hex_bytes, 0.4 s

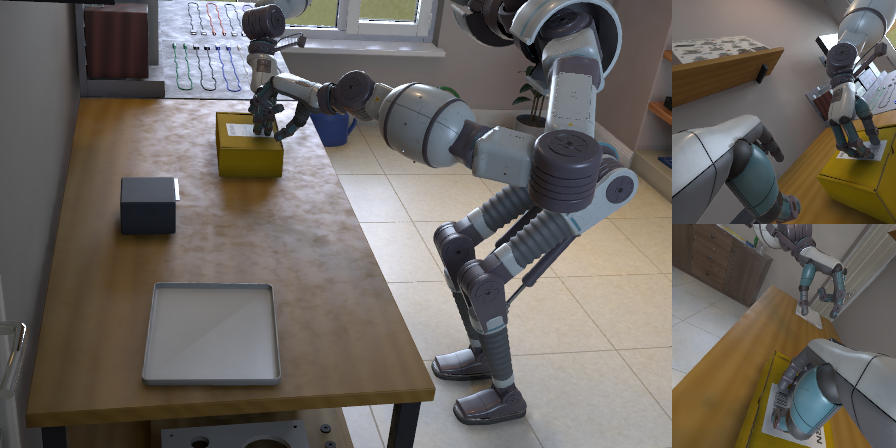R -103 782 1918, 0 100 -1, 2 -1 -100, 29, tips 22 33 153, 30 83 154, 6 82 154. L -86 684 1704, -51 82 25, 74 57 -36, 39, tips 21 -17 153, 21 -99 155, 9 -54 93. Base. Camera 1633, 4 48 88, 100 -9 0

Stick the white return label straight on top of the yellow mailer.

8027FC80E800800800DEE81789A7DB8007A47ED8007C97F2800800800800800800AA2800800800800800800800800800800800800
